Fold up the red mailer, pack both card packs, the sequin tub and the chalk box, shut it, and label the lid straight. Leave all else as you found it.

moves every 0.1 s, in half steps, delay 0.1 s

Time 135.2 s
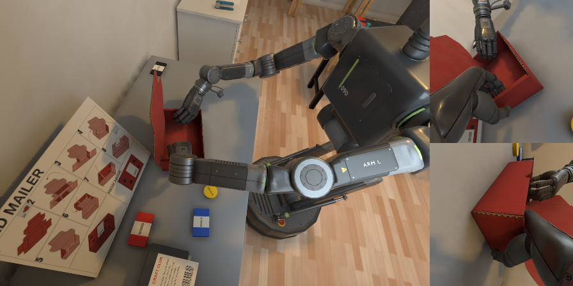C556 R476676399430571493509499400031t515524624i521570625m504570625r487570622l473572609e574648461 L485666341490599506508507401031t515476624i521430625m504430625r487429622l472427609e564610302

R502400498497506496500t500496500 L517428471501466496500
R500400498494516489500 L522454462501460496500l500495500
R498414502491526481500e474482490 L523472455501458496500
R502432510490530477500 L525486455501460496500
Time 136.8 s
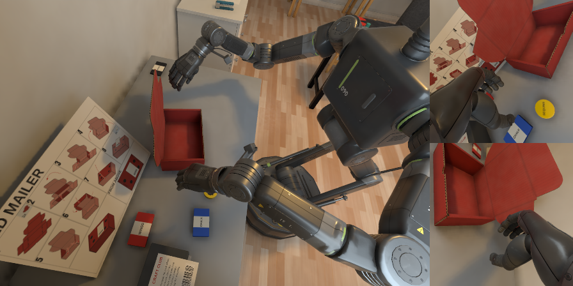C556 R479648420473596507441489420046t515516624i521577625m504578625r487578622l472580609e567639466 L500649310498600500589502455062t515492624i521414625m504415625r487414622l472412609e589602258

R505498552490530479500 L526496451499472496500
R506498558490532479500 L517496469500484498500
R509498561490530477500
R509498561490528479500
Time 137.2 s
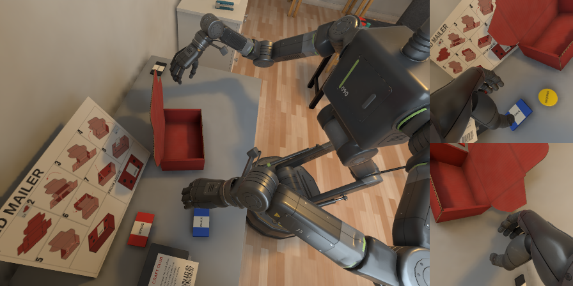C556 R481649430488599505424494435046t515516624i521577625m504578625r487578622l472580609e567637468 L505649301500600500596500474062t515492624i521414625m504415625r487414622l472412609e595601253

R507498554493522485500
R506496534497512492500
hold
R502498502500500500500
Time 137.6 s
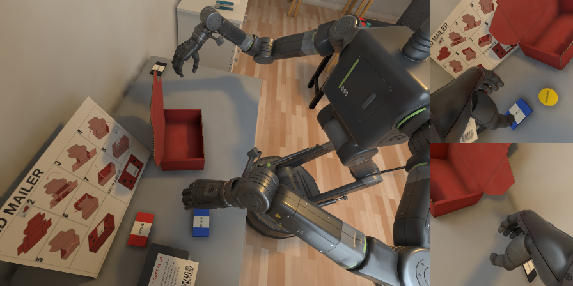C556 R482649440500600500415500447046t515516624i521577625m504578625r487578622l472580609e568636471 L505649301500600500597500474062t515492624i521414625m504415625r487414622l472412609e595601253

hold
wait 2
R502496500
L506496499
hold
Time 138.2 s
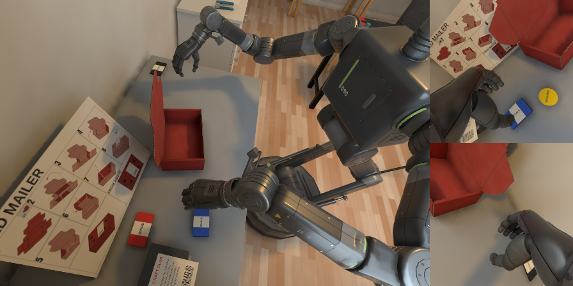C556 R482649440500600500415500447046t515516624i521577625m504578625r487578622l472580609e568636471 L505649301500600500596500474062t515492624i521414625m504415625r487414622l472412609e595601253

hold
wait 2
Lt500502500i500497500m500498500r500501499
Lt500508501i501490501m500493501r500515496l501508501
Lt500515500i502487501m501486501r501536479l504530496
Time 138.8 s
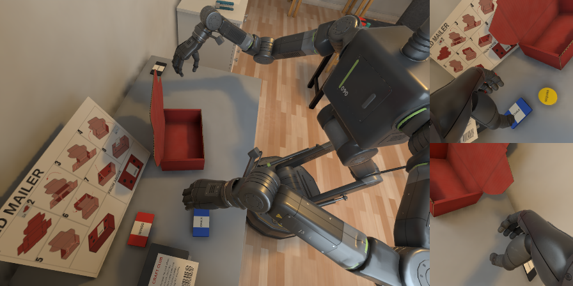C556 R482648440500600500415500447046t515516624i521577625m504578625r487578622l472580609e568636471 L505648301500600500596500474069t515495625i522410626m504412625r487419621l473414610e595601253

Lt500516499i502485498m502483500r503542456l507548474
R502498500 Lt500512498i501490498m502486499r503527452l505538456
Lr502509472l502516458
Ll500501479
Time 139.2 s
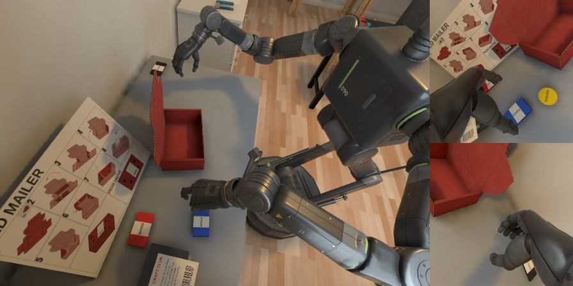C556 R482648440500600500415500447046t515516624i521577625m504578625r487578622l472580609e568636471 L505648301500600500596500474096t515511623i523396625m506395625r490460573l479463575e595601253

Lr500500498l500499492
Lr500499496l500499497
hold
Rt500498500i500502501m500501500 Lr500500498
